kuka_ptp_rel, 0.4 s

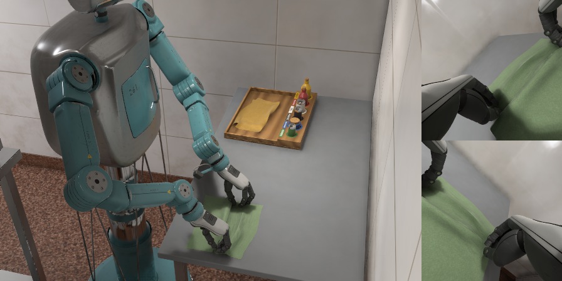R joints 42 52 -83 100 9 -51 83, 432 -264 14, 1 0 -100, 100 -6 1, 0, tips 16 40 122, 22 53 124, 4 55 123. L joints 37 -1 -72 69 -3 -68 70, 446 -58 15, 1 0 -100, -100 6 -1, 12, tips 16 -36 124, 21 -58 125, 4 -68 125. Torso joints 455. Base. Camera 745 -1307 1147, -24 79 -57, 96 27 -3

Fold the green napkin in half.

R: PTP_REL {A1 0.19, A2 0.33, A3 0.09, A4 0.53, A5 0.30, A6 -0.23, A7 -0.20}
R: SET_thumb({thumb_x -0.6, thumb_y 2.9, thumb_z -1.3})
R: SET_index({index_x 0.0, index_y -3.4, index_z -1.1})
R: SET_middle({middle_x 0.3, middle_y -3.6, middle_z -1.1})
L: PTP_REL {A1 0.05, A2 0.04, A3 0.06, A4 0.41, A5 0.05, A6 -0.39, A7 -0.10}
L: GRIP(4.4)
L: SET_thumb({thumb_x -0.1, thumb_y -5.6, thumb_z -0.2})
L: SET_index({index_x -0.5, index_y 1.9, index_z -0.4})
